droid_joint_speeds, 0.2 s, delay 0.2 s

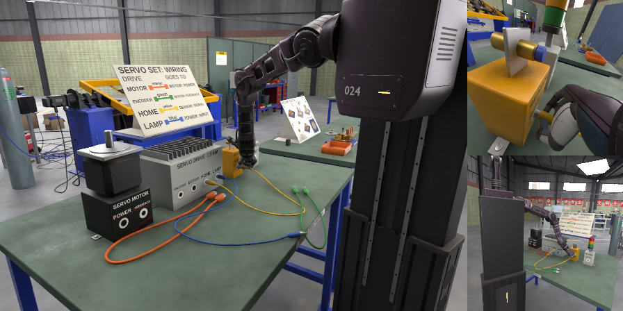R joints -24 77 -80 61 38 -21 -136, -91 -669 44, 17 -42 -89, -95 -30 -4, 3, tips 13 28 90, 15 50 92, 6 37 52, -9 36 47, -18 35 43. Torso joints 868. Base. Camera 641 298 471, -56 -78 -29, -81 58 -1

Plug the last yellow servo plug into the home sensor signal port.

[-0.09, 0.02, 0.05, 0.12, -0.26, -0.09, 0.24, 1.00, 0.000, 0.000, 0.000, 0.000, 0.000, 0.000, 0.000, 0.000, 0.000, 0.000, 0.000, 0.000, 0.000, 0.000, 0.000, 0.000, 0.000, 0.000, 0.00]
